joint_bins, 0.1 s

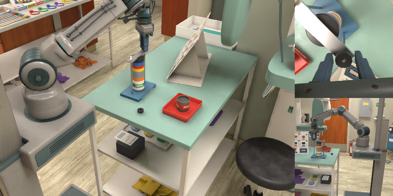R joints 41 55 62 89 -51 68 -113, 627 -41 223, 0 0 -100, 59 81 0, 39. Torso joints 604. Base. Camera -455 -750 820, 69 44 -57, 54 -84 0

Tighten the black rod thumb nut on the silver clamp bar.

130 132 134 128 123 132 87 89 128 128 128 128
